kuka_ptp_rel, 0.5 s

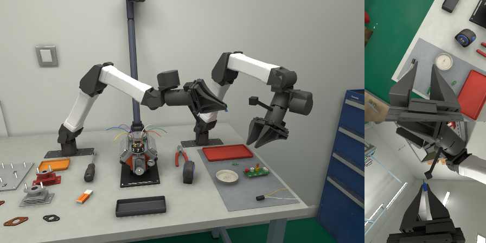R joints 63 34 79 -35 102 17, 385 280 281, 63 76 18, -77 56 32, 9. L joints -29 22 78 78 57 77, 443 367 172, 29 -47 -83, -94 -31 -15, 34. Camera 1141 9 532, -92 17 -35, 18 98 0

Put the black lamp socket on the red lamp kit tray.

R: PTP_REL {A1 0.13, A2 -4.07, A3 3.83, A4 5.80, A5 6.83, A6 13.82}
R: GRIP(4.0)
L: PTP_REL {A1 7.47, A2 20.28, A3 -19.71, A4 1.43, A5 18.00, A6 2.04}
